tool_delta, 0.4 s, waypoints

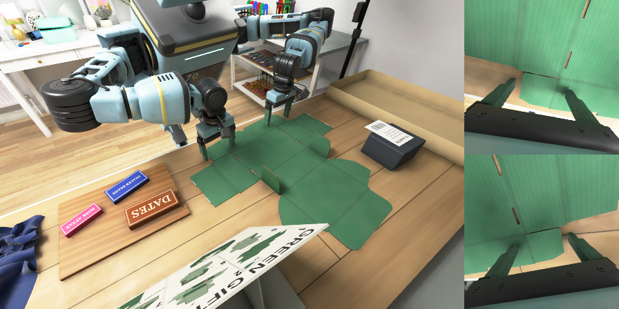R -55 484 528, 3 100 3, -79 5 -61, 100. L 167 485 706, -4 100 -3, -78 -5 -62, 100. Base. Camera 503, -2 69 72, 100 2 0

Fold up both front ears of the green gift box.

R500490507500500500500 L500509508500500500500 B500500500
